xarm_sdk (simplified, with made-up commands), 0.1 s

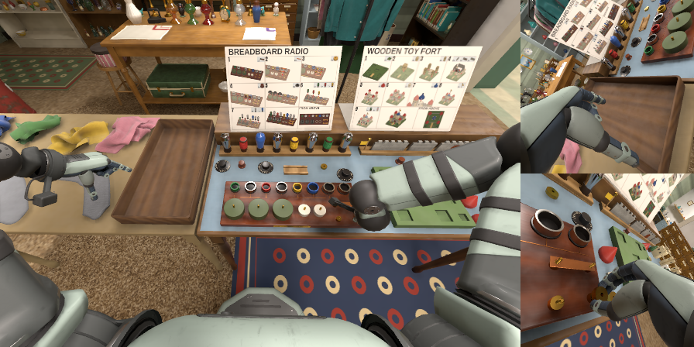R 393 -305 813, 0 -1 -100, 69 -72 1, 17, tips 13 24 104, 19 54 105, 6 54 105, -9 36 47. L 403 387 974, 0 0 -100, -86 50 0, 61, tips 12 11 103, 13 -89 104, 5 -36 62, -9 -34 55. Base. Camera 127 3 1397, 59 1 -81, 2 -100 0
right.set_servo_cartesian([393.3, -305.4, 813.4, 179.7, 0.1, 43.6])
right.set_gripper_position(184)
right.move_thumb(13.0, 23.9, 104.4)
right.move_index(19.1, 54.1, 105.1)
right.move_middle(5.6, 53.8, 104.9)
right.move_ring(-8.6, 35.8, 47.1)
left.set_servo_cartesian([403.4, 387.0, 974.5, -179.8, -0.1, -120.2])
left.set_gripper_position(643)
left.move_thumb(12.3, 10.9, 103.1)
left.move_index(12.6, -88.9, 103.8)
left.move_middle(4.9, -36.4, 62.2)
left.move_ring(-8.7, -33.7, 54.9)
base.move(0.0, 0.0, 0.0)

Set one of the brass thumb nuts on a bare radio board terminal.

right.set_servo_cartesian([392.3, -305.4, 814.0, 179.9, -0.5, 19.1])
right.set_gripper_position(29)
right.move_thumb(14.5, 41.1, 99.2)
right.move_index(17.6, 42.5, 101.2)
right.move_middle(5.3, 46.8, 102.1)
right.move_ring(-8.6, 35.1, 47.3)
left.set_servo_cartesian([402.3, 386.1, 975.4, -179.8, -0.1, -120.2])
left.set_gripper_position(647)
left.move_thumb(12.4, 10.8, 103.2)
left.move_index(12.6, -89.8, 103.7)
left.move_middle(4.9, -36.4, 62.3)
left.move_ring(-8.7, -33.7, 54.6)
base.move(0.0, -0.2, 0.0)
